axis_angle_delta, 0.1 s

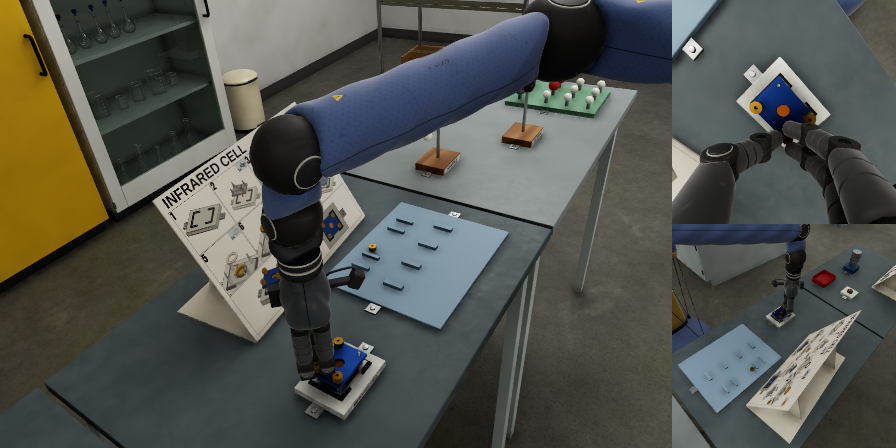R 847 282 54, 1 1 -100, -61 79 0, 0, tips 0 -13 176, 15 8 177, -15 12 179. Camera 491 718 684, 46 -69 -57, -86 -49 -10

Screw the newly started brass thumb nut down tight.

position: -0.1 -0.2 0.0; rotation: 0.00 0.00 -1.00 23.6; gripper: 0.0; thumb: 0.0 0.2 -0.1; index: 0.0 -0.1 -0.1; middle: 0.0 -0.6 -0.2
